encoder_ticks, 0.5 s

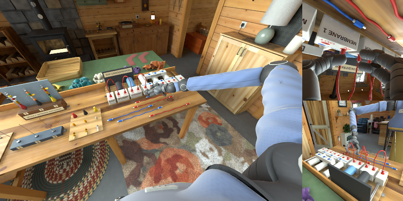R joints 80 58 -111 106 -3 -16 -15, 877 -216 103, 70 48 -53, -64 76 -15, 24, tips 0 -24 159, 15 23 160, -15 23 160. Torso joints 757. Base. Head -16 46. Camera 119 -16 761, 67 -19 -71, -28 -96 0
2958,2706,789,3254,2015,1864,1874,24,0,-24,159,15,23,160,-15,23,160,757,0,0,2048,1866,2570

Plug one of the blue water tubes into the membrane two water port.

3164,2590,691,3270,1513,1953,1832,24,0,-25,158,15,23,160,-15,23,160,751,0,0,2048,1866,2570
